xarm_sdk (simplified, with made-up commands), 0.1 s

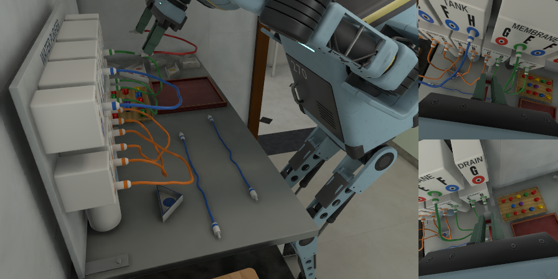R 586 -190 1154, 55 -3 -84, -6 -100 -1, 13. L 586 7 1155, 55 3 -84, 6 -100 1, 13. Base. Camera 655 799 1409, -23 -80 -56, -96 27 1
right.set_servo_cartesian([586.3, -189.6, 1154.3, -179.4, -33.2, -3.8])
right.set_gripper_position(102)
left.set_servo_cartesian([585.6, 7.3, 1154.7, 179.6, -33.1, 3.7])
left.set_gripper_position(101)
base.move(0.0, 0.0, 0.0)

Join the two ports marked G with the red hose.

right.set_servo_cartesian([621.6, -189.3, 1148.1, -179.8, -33.6, -0.7])
right.set_gripper_position(0)
left.set_servo_cartesian([621.3, -3.1, 1148.8, 179.9, -33.5, 0.5])
left.set_gripper_position(1)
base.move(-0.2, 0.0, 0.0)
